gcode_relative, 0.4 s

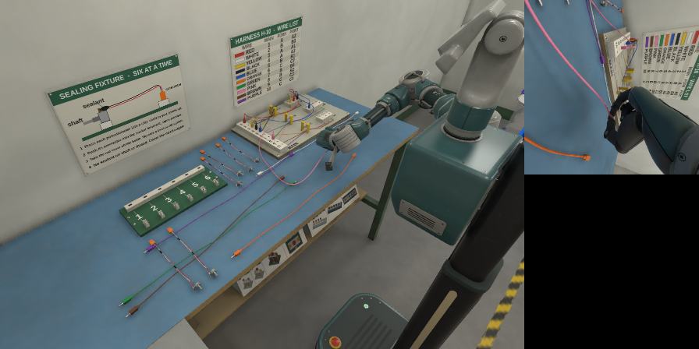R 486 -203 862, 8 -68 -73, 99 12 -1, 0, tips 18 37 105, 20 57 108, 6 44 63, -10 41 56, -22 41 51. Base. Camera -80 695 1608, 56 -52 -65, -69 -73 -1

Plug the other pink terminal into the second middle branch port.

G91 G1 X0.8 Y1.5 Z106.4 A9.1 B1.0 C-5.9 S0.0
M100 (thumb) 0.9 3.6 -3.2
M100 (index) 1.1 -3.8 -3.0
M100 (middle) 0.0 1.0 0.2
M100 (ring) -0.7 1.7 0.4
